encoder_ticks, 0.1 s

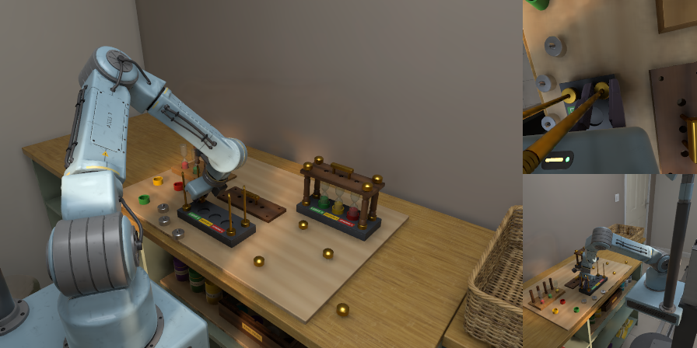R joints -57 58 -55 118 71 89 7, 485 248 58, 0 58 -82, 100 -1 0, 22. Torso joints 571. Base. Camera -135 -514 614, 67 59 -45, 65 -76 -1
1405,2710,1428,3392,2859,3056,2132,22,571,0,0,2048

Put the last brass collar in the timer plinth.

1408,2716,1432,3390,2865,3054,2128,0,571,0,0,2048
